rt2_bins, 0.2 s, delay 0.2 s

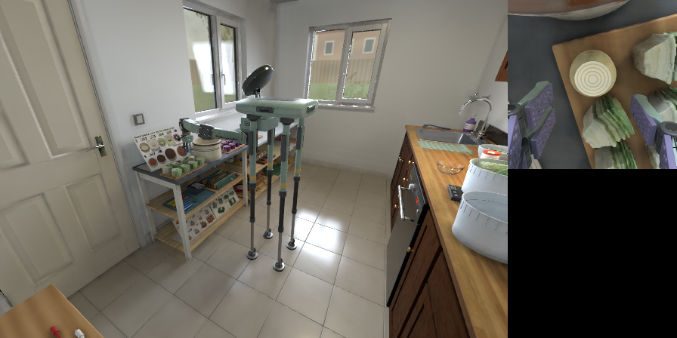R 687 196 885, 0 0 -100, -98 21 0, 74. Base. Camera -628 1330 1467, 47 -78 -41, -86 -52 -1

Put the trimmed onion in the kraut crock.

0 128 127 111 128 128 128 98 128 128 128
